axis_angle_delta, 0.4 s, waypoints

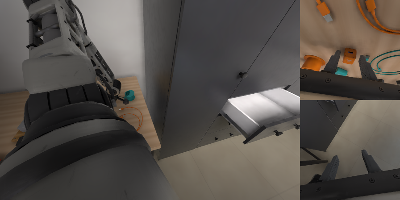R 414 -216 271, 48 23 -85, 43 -90 0, 58. L 90 563 154, -36 30 -88, -64 -76 0, 47. Base. Head 57 42. Camera 86 70 623, 41 62 -67, 84 -55 0

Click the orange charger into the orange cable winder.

right position: 0.0 0.0 0.0; rotation: 0.13 0.50 0.86 0.1
left position: 0.0 0.0 -1.5; rotation: 0.65 -0.72 0.24 0.2
base: 0.0 0.0 0.0
head: -0.1 0.0
